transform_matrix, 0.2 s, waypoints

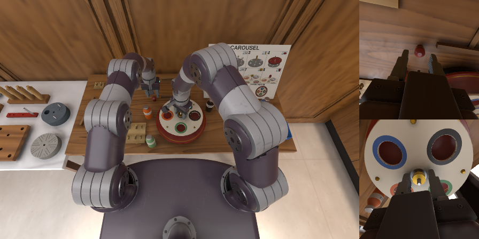R 427 -7 109, 0 0 -100, -65 -76 0, 40. L 584 153 58, -1 0 -100, 0 -100 0, 45. Base. Head 0 62. Camera 9 1 840, 47 0 -88, 0 -100 0
right matrix: 0.756 -0.655 0.000 0.427 -0.655 -0.756 -0.003 -0.007 0.002 0.002 -1.000 0.109; gripper: 0.040
left matrix: 1.000 0.001 -0.011 0.584 0.001 -1.000 0.001 0.153 -0.011 -0.001 -1.000 0.058; gripper: 0.045
base: 0.000 0.000 0.000
head: -0.001 1.083

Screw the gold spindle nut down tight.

right matrix: 0.758 -0.652 0.001 0.426 -0.652 -0.758 -0.001 -0.007 0.001 0.001 -1.000 0.109; gripper: 0.050
left matrix: 1.000 0.001 -0.010 0.583 0.001 -1.000 0.002 0.152 -0.010 -0.002 -1.000 0.042
